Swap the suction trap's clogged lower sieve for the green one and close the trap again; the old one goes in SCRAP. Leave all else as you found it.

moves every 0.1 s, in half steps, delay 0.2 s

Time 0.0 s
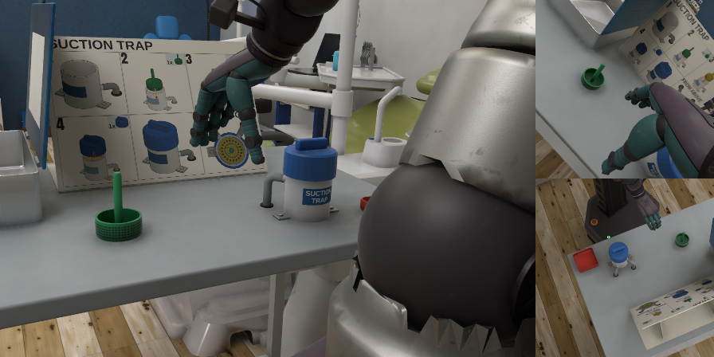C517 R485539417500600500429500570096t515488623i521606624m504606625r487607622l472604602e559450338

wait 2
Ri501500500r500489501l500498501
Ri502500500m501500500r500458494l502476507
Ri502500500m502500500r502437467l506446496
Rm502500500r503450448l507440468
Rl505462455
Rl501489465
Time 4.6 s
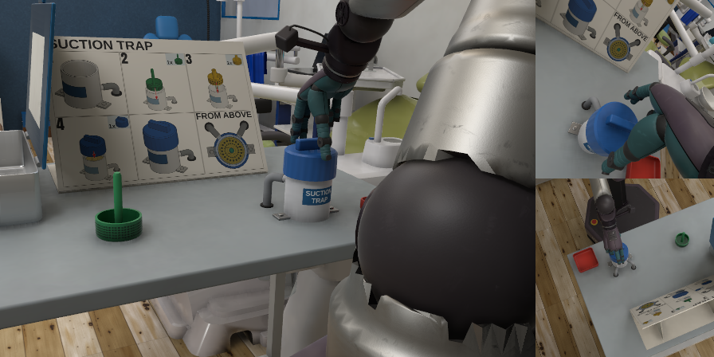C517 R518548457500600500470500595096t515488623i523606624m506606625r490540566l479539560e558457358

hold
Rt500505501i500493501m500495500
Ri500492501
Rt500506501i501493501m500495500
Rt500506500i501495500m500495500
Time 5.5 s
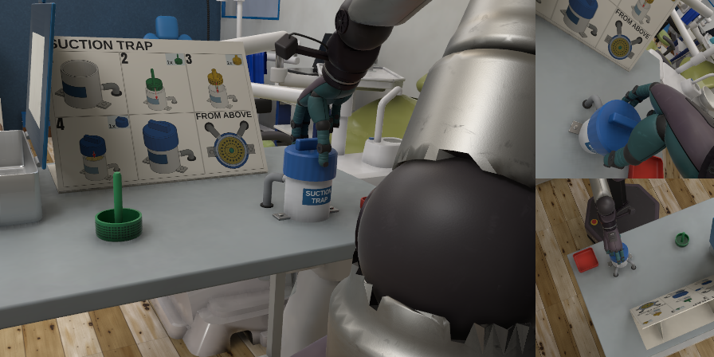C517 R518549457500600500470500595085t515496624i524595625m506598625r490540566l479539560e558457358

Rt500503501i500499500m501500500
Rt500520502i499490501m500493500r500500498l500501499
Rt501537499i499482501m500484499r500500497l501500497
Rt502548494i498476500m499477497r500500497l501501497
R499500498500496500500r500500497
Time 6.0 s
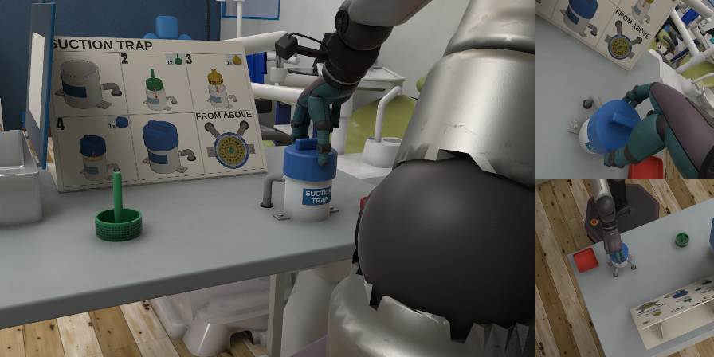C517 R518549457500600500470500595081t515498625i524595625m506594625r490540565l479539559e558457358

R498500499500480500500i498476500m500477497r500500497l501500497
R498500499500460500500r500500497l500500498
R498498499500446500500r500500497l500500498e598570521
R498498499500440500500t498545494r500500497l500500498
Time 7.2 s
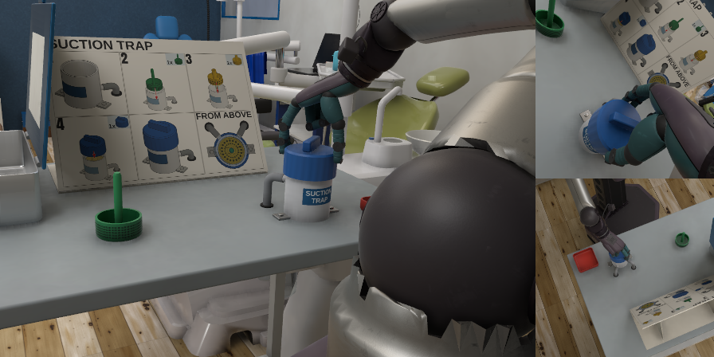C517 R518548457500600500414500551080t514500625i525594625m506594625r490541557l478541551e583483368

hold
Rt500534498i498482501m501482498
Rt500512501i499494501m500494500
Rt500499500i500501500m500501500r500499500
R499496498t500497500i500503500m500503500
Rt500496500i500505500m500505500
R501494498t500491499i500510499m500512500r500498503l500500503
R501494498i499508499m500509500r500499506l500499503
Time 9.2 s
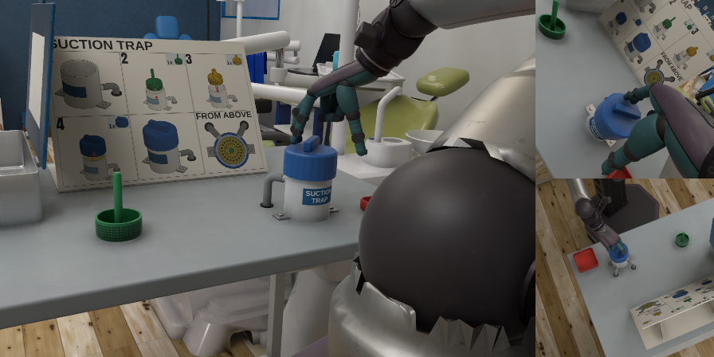C517 R524543449500600500419500559096t515487623i524604625m506606626r490540566l478539560e586476356

R533498466500514500500
R546498486500514500500
R551498511500514500500m500493501
R551498534500514500500m498492501
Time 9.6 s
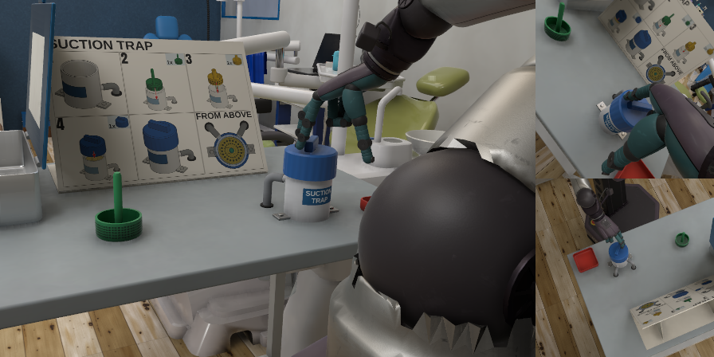C517 R526543441500600500424500565096t515487623i524604625m507612624r490540566l478539560e587472347

R537498551500516500500m496491501
R517498557500516500500m496497500
R486498548500514500500m497500500
R464498531500514500500m498503500
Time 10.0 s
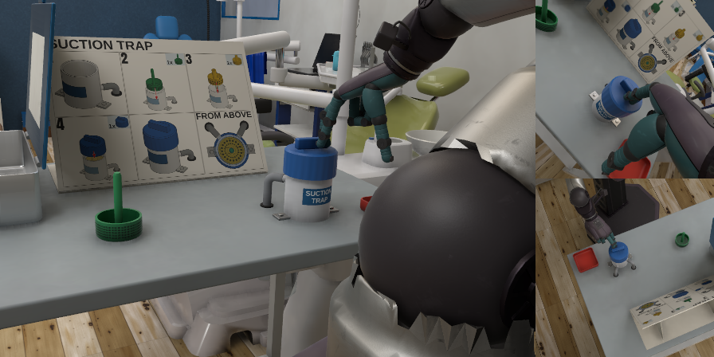C517 R534543446499600500430499571096t515487623i524604625m507602625r490540566l478539560e586473349

R445498509501514498500i500506498m500504500
R434498489501514498500i500509497
R433498466501514498500i502509497m501502500e456454485
R440496449500512500500i503509497e461454470
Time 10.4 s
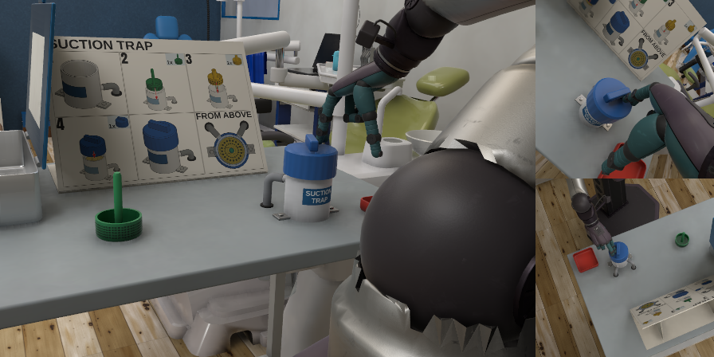C517 R530543451499600500435500576096t515488623i522600626m505604625r490540566l478539560e582470353

R461498441500512500500i504504499e469456457
R486498440500512500500i503500500
R514498452500512500500i502498501
R534498464500512500500i500498501m502496501
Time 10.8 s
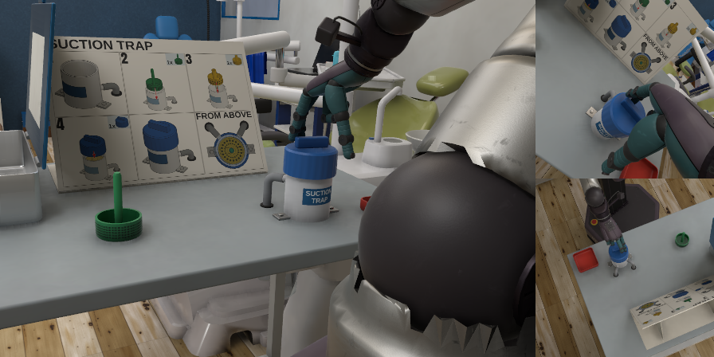C517 R520543444500600500443500582096t515487623i524610623m505608625r490540566l478539560e574460346

R550498487500514500500i499498501m501494501
R558498509500514500500i499498501m500492501
R554498530500514500500m497491501
R543498546500516500500m496494501
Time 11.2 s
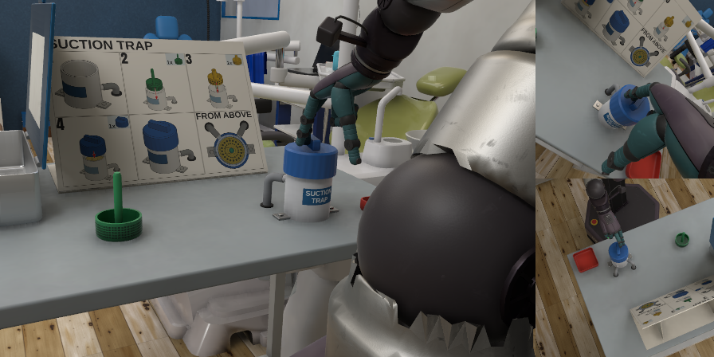C517 R524543438500600500449500586096t515487623i524607624m510611624r490540566l478539560e573458341

R514500550500516500500m496499500
R486500546500514500500m497502500
R459498532500514500500m499504500
R439496515500514500500i500508497
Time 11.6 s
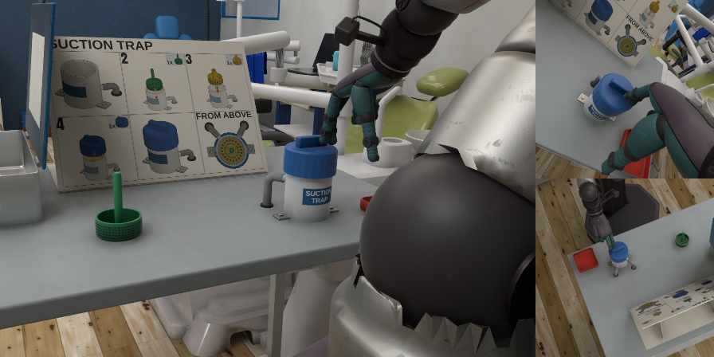C517 R531543445500600500457500590096t515487623i524600626m506602625r490540566l478539560e572459345

R427496493500514500500i501509497m501503500
R426496474502514501500i502508497
R438498457500512500500i503507498
R461498447501512498500i503503499
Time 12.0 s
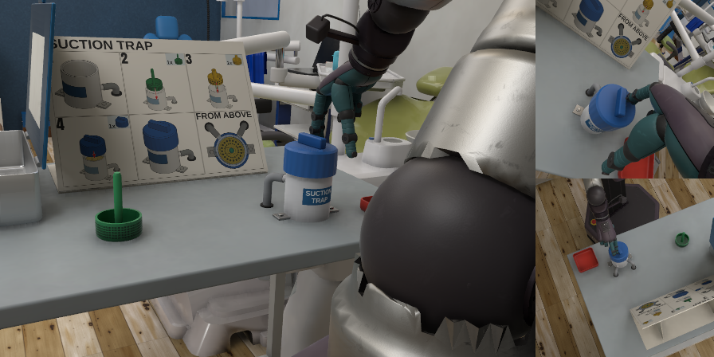C517 R522542448499600500465500594096t515488623i521606624m506606626r490540566l478539560e561453347

R491498447500512500500i503501500e464474454
R516498453500512500500i501498501e479480452
R539498468500512500500i500496502m501494501e495490461
R555498485500514500500m500492501e504494474
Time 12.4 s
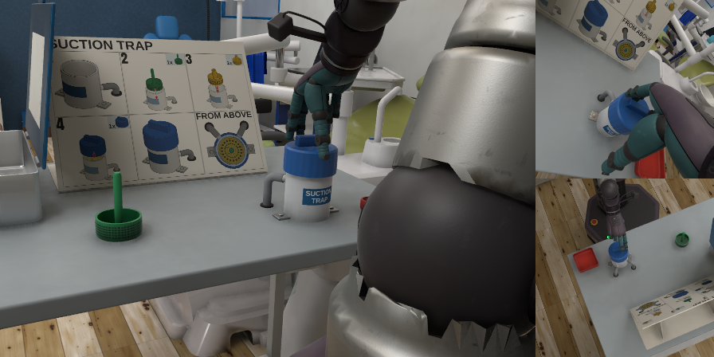C517 R515542440500600500473500596096t515487623i525610623m506612624r490540566l478539560e553448340

R561498505500514500500i499498501m498491501
R560498524500516500500m496492501
R538498540500516500500m496499500
R509500547498514499500i500499500m497502500
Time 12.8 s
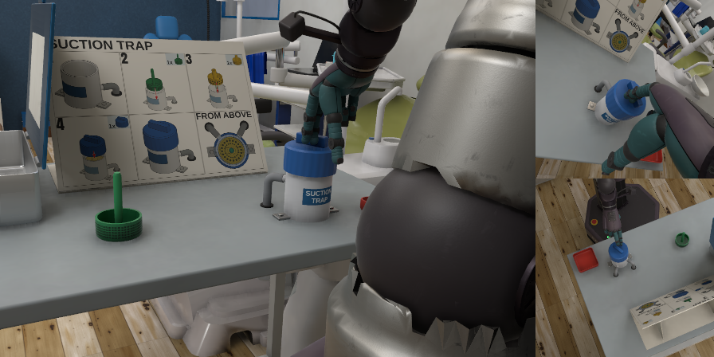C517 R523542438500600501480499598096t515487623i524607624m509602625r490540566l478539560e554448337

R478498546500514500500m499503500
R455498539500514500500i500507498m500504500
R436498521501514498500i501511497m501503500
R427496508501512498500i502512496
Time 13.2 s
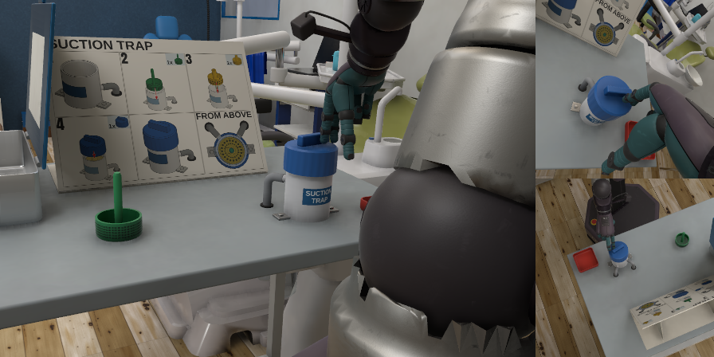C517 R525542445499600500489500599096t515487623i522597627m506604625r490540566l478539560e551448344

R438496511i504510497
R467498526500504500500i504504499
R504498545i503500500
R526502554i500496502
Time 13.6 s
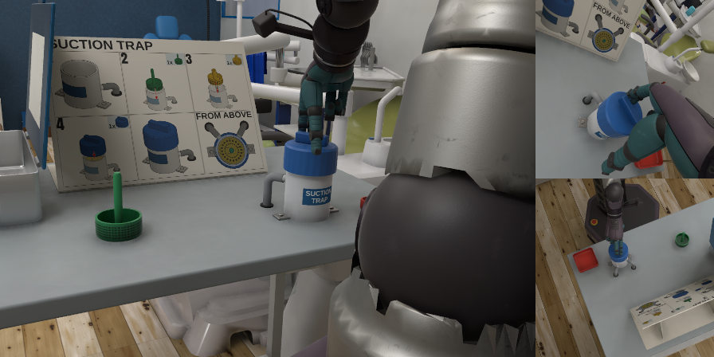C517 R514541448500600500495500600096t515487623i524611622m506606626r490540566l478539560e543448348

R528510540
R515520519i498496502
R505524504e508510515
R501524498
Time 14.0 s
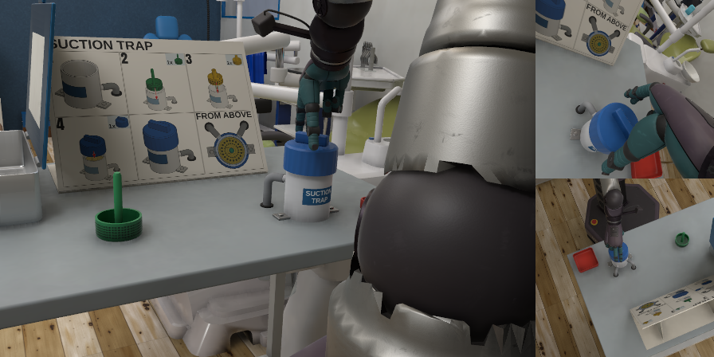C517 R517543456500600499496501600096t515487623i524606624m506606625r490540566l478539560e546451354

hold
hold
R499500498
hold
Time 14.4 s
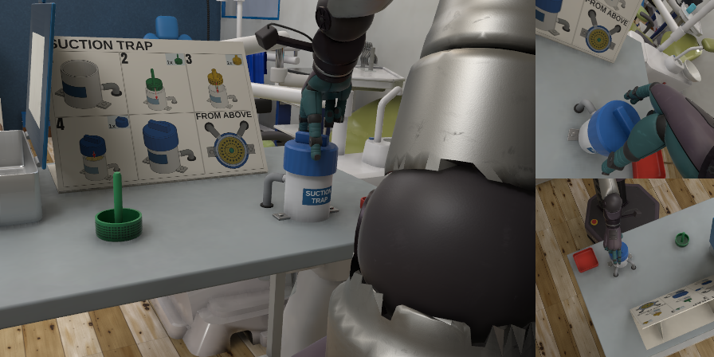C517 R518546457500600500496500600096t515487623i523606624m506606625r490540566l478539560e547452356

hold
Rt500505501i500492501m500495499
Rm500495500
Rt500506501i500493500m500495500
Rt500506501i500495500m500494500
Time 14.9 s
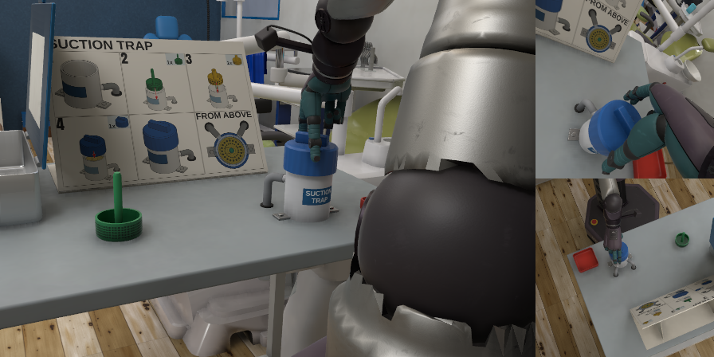C517 R518547457500600500496500600096t515489623i523601625m506603625r490540566l478539560e547452356

Ri500494500m500495500
Rt500499500i500498500m500495500
Rm500495500
Rt500499501i500498501m500499500
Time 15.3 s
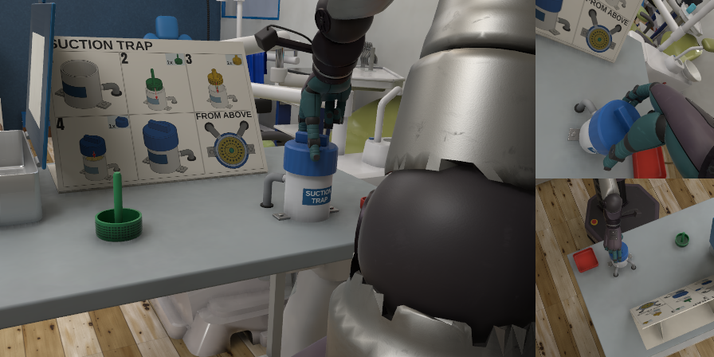C517 R518546457500600500496500600088t515493624i523595625m506597625r490540566l478539560e547452356

Rt500507502i500494501m500497500r500500499l501500499
Rt500515503i500490501m500493500r500500497l501500497
Rt500521503i500487501m500490500
Rm500490500r500500497l501500497
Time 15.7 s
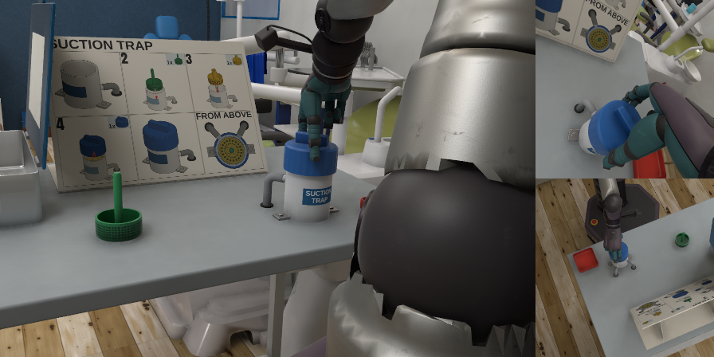C517 R518546457500600500496500600085t515494625i524594625m506595625r490540565l479539559e547452356

R501500496500496500500r500500497l500500498
R501500496500476500500r500500497l500500498
R501500498500454500500t500517502r500500497l500500498
R502500499500440500500t501517502i499487500r500501497l500501498
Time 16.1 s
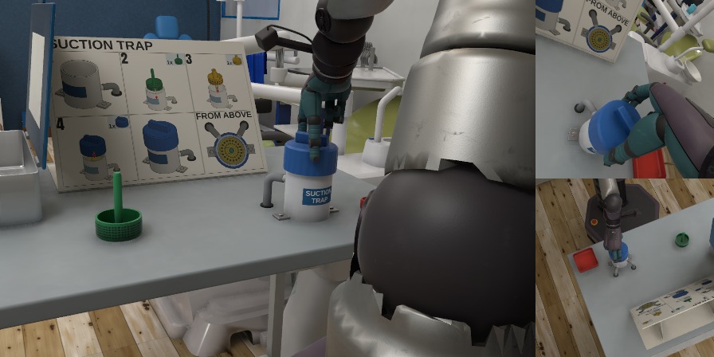C517 R518546457500600500494500600082t515497626i524594625m506595625r490540561l479540555e547452356

R502500499500434500500
R503498497502432501500r500501498l500501498e620580523
R503498497501432502500
R503498497501432502500
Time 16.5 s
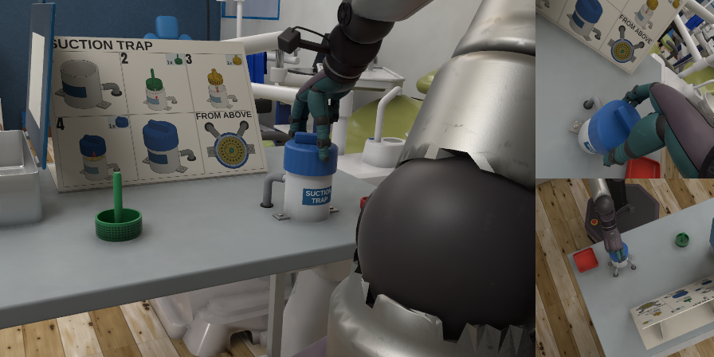C517 R517546457501600500455500590082t515496625i524593625m506594625r490541558l479541553e567462359

R502496499499432502500r499501499l500501499
R502496499500432500500
R502496499500432500500
R502496499500432500500t498517502r500502499
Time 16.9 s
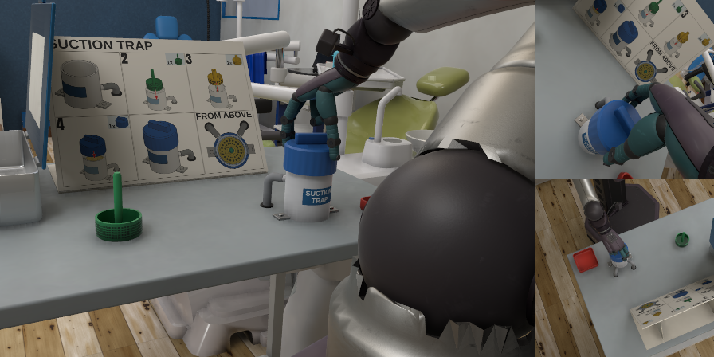C517 R518546457500600500423500564082t516497625i524594625m506594625r490541557l478542551e581478365

R502496499500436500500
R502494499500456500500
R501490498500478500500
hold
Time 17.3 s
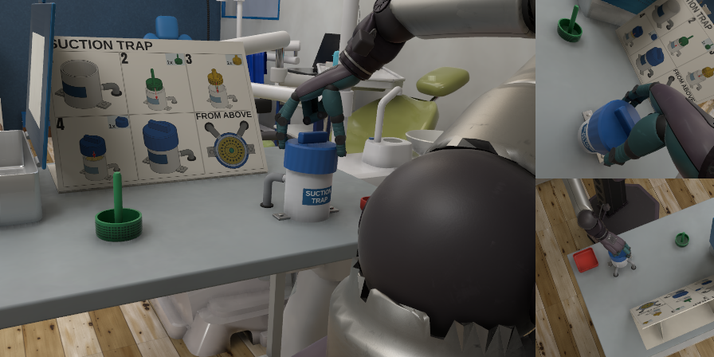C517 R518546457500600500405500531082t515497625i524594625m506595625r490543556l478542551e584490372

hold
Rt501517502
hold
hold
R499478496e500500500
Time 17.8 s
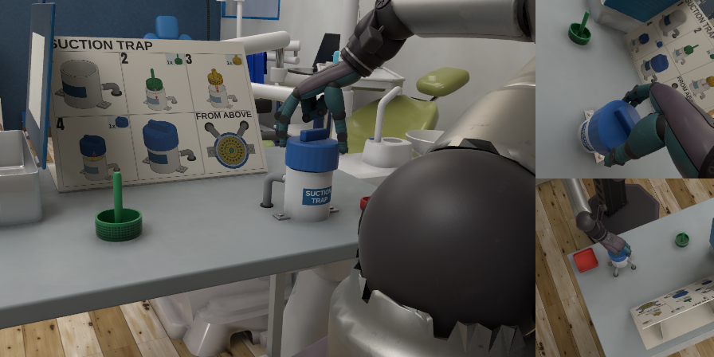C517 R518545457500600500404500529082t514496625i524593625m506594625r490543556l478542551e584490373

R497458497
R479440500500506500500
R453440505500512500500
R416458509500520500500
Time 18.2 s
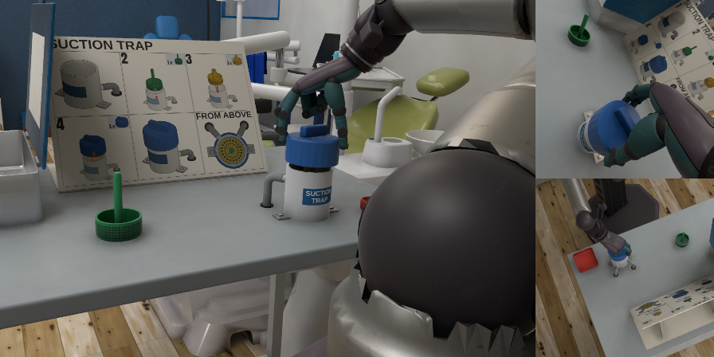C517 R518541457500600500404500529082t514496625i524593625m506594625r490543556l478542551e583488372

R390478511500526500500t502518502i498488501
R375494513500532500500
R371498514500534500500
R371502514502534501500e417462526
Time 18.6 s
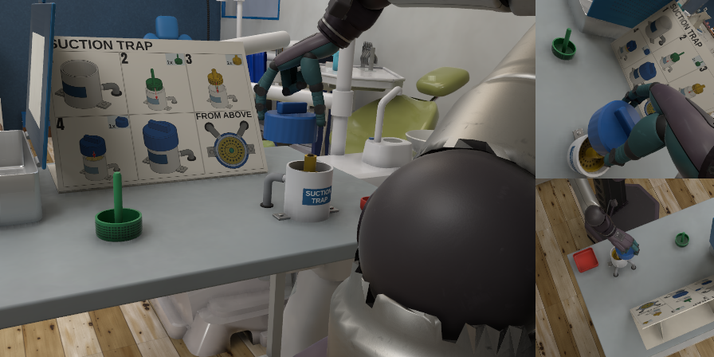C517 R503534459500600500409500541082t515496625i524593625m506594626r490543556l478542551e573481375

R377512514502534501500e417468526
R405546510502524501500
R438582505502514501500
R472612502
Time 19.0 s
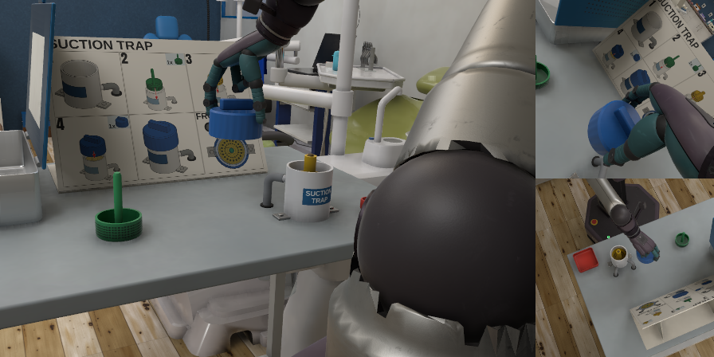C517 R481536462500600499419500558082t516496625i523593625m506594626r490543556l478542551e559475380

R490620499t499517502
R499610498
R499588496
R501562498e501526517
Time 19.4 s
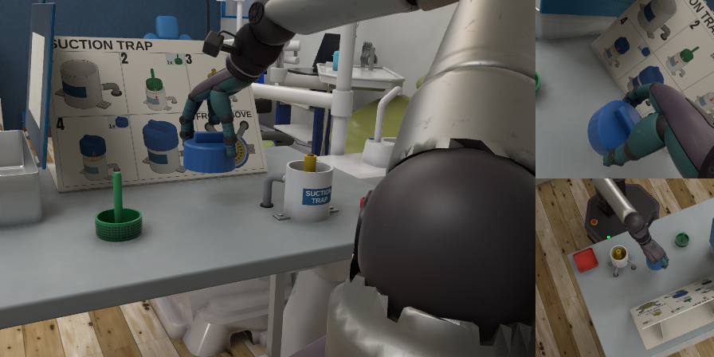C517 R475555463500600500421500562082t515496625i523593625m506594626r490543556l478542551e556480385

R501544496e502522513
R501524498
hold
hold
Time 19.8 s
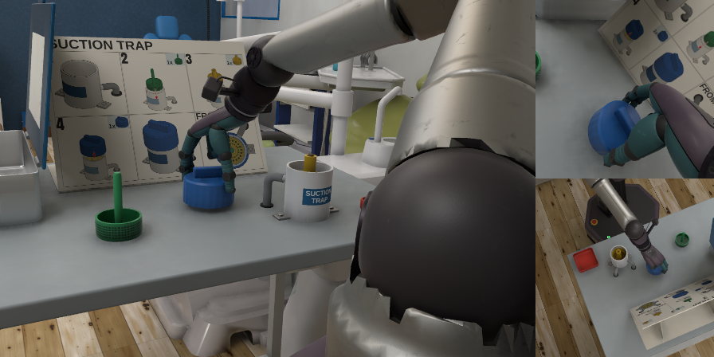C517 R475566462500600500421500561082t515496625i523593625m506594626r490543556l478542551e556484388

hold
Rt500509502i500494501m500496500
Rt500501500i500500501m500500501
R501496498t500499500i500502500m500502500
Rt500497500i500504500m500504500
R501496498t500496499i500512498m500512499r500499502l500499501
R501492498t500495498r500497503l500500503
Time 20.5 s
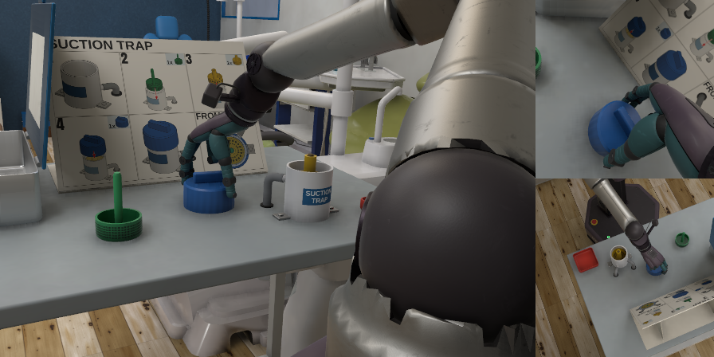C517 R475567462500600500421500561086t515494625i524594626m506595626r490543556l478542551e556484388

R501474498t500496499r500499505l500499504
R501456496i500501500m500501500r500499504
R501446496l501497504
R501446496r500500502l501498503
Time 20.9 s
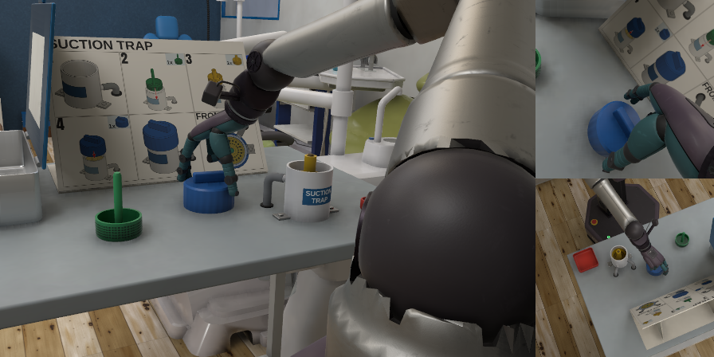C517 R475564463500600500421500561096t515488623i524606624m506607625r490541560l478541555e556483387

R501462498r500500502l501499503
Rr500500502
R501494498r500500502l500500502
Rr500500502
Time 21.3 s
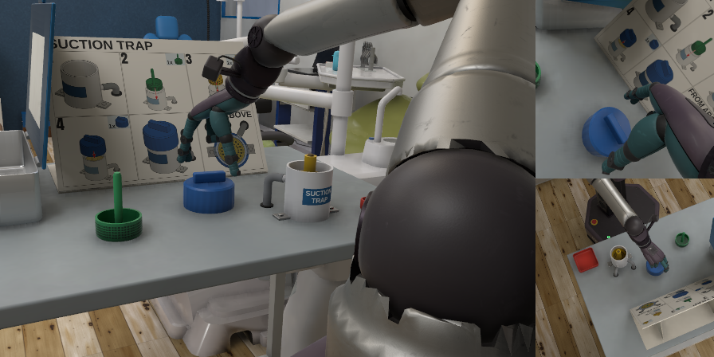C517 R475556462500600500421500562096t515488623i524606624m506606625r490541563l479539558e556480385

Rr500500502
R501496498t500505501i500495501m500494500
R501478498t500511501i500488501m500488500
R501456498t500512501i500487501m500488500
R505426497t500512500i500489500m500488500
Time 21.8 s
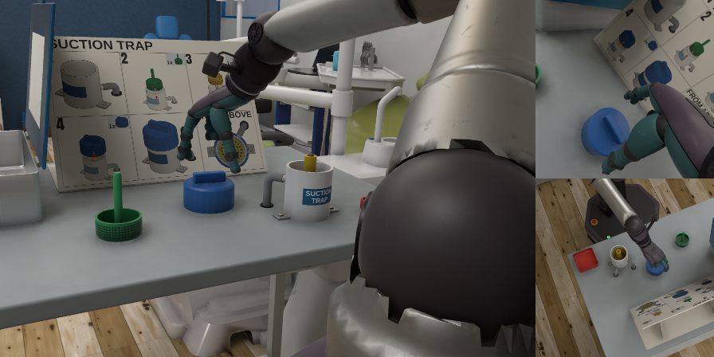C517 R475556462500600500421500561096t515489623i524604625m506605625r490541566l478539560e556480385

R516412494500502500500t500512500i500489500m500488500e509474476
R549426489500508500500t500512500i500490500m500488500
R586452486500516500500t500513500i500489500m500488500
R615478484500520500500t500511500i500489500m500488500
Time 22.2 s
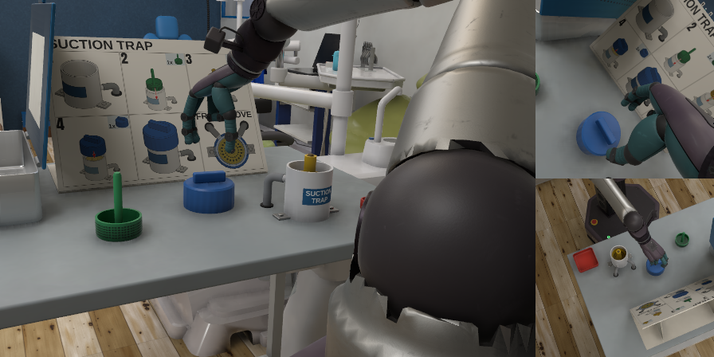C517 R476546462500600500421500562067t515505624i523588626m506588625r490541566l478539560e557476382

R627492481500522500500t500508500i500495500m500495500
R631498480500522500500t500502500i500495500m500496500
R629502480500522500500t500499500i500498500m500499500e557488435
R616512482500520500500t501503499i500495499m500496499l501500499
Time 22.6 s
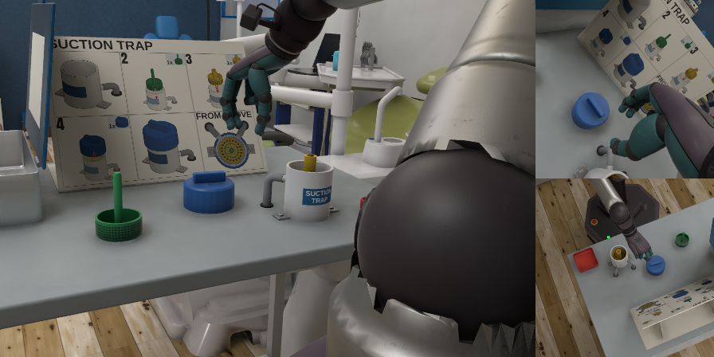C517 R496540460500600500430500571040t515520624i523575626m506574625r490541566l478539560e568470369

R596526485498516499500t500502500i500499500m500499500l501500500
R559540490498510499500t500506499i500497499m500497499r500500499l500500499
R526550495t500500501i500501500m500501500r500499500l500501500
R507550498t500499500
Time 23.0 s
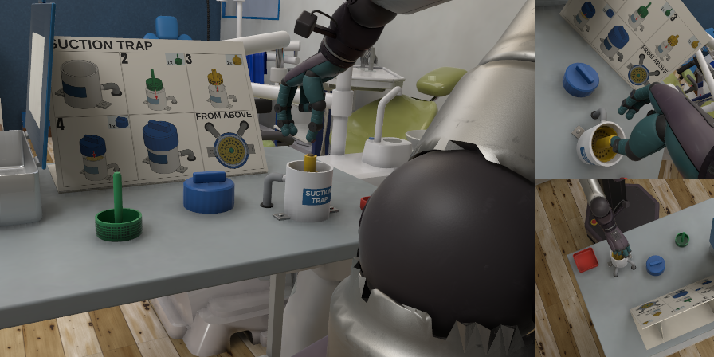C517 R516542457500600500438500579035t515521624i523571625m506572625r490541566l479539560e575470361

R499544498r500500501
R499528498
R499512498l500499500
hold
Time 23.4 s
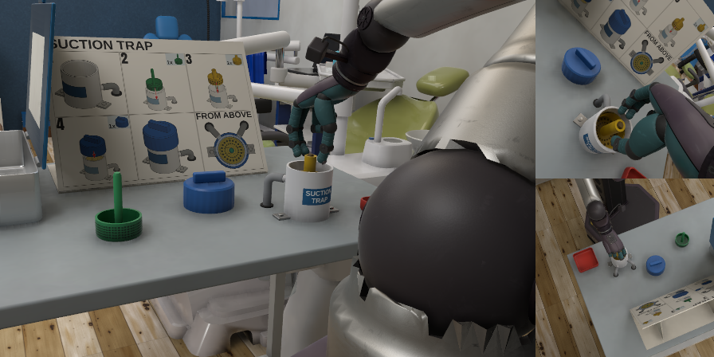C517 R518551457500600500439500579036t515521624i523572625m506572625r490540566l479540559e576472363

hold
Rt500505500i500496500m500496500
hold
Ri500496500m500496500
Rt500503500i500496500m500496500
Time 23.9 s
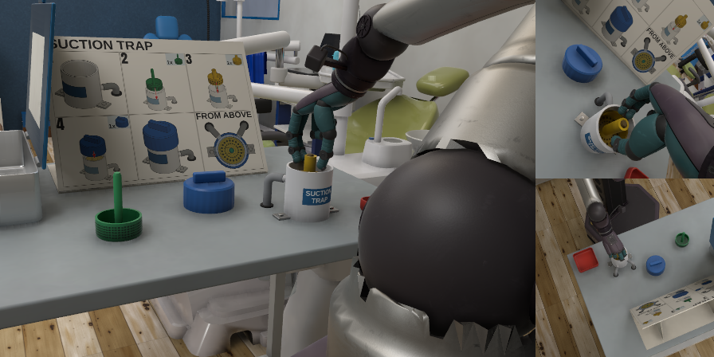C517 R518552457500600500439500579031t515524624i523570625m506570625r490540566l478539560e576472363

Rt500503500i500496500m500496500
Rt500503500i500496500m500496500
Rt500504500i500495500m500496500
Rt500504500i500495500m500496500
